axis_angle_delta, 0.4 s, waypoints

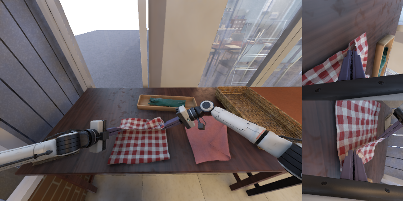R 505 -69 39, -3 81 -58, 15 58 80, 2. L 490 185 38, 66 -34 -67, 72 3 69, 2. Base. Head 0 40. Camera 155 0 537, 77 0 -64, 0 -100 0

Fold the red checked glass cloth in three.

right position: 0.0 -1.4 1.0; rotation: -0.24 -0.74 0.62 0.2; gripper: 1.8
left position: -1.2 0.6 1.2; rotation: 0.17 -0.88 0.44 0.1; gripper: 1.8
base: 0.0 0.0 0.0
head: 0.0 -0.1
